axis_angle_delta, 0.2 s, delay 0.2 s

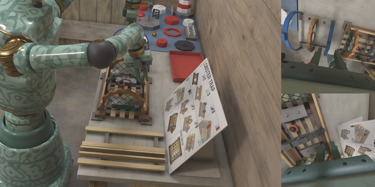R 553 -28 150, 29 -2 -96, 96 -5 29, 21. L 479 272 220, 0 0 -100, 0 -100 0, 40. Base. Camera 506 -1212 956, 3 80 -60, 100 3 9

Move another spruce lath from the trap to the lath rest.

right position: 0.7 0.0 -3.7; rotation: 0.10 -0.25 0.96 3.3
left position: 0.0 0.0 0.0; rotation: -0.55 -0.81 -0.20 0.1
base: 0.0 0.0 0.0
